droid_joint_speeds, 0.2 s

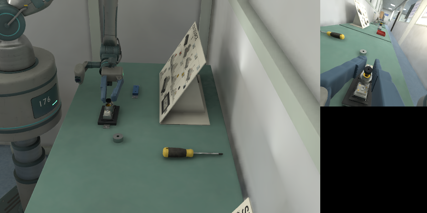R joints -48 56 128 -71 69 3, 389 72 906, 43 -83 -34, -89 -46 1, 19. Torso joints 246. Camera 1051 -894 1601, -35 77 -53, 90 43 3

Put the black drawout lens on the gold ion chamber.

[0.03, 0.03, -0.01, 0.01, -0.01, 0.02, 0.84, 0.000]
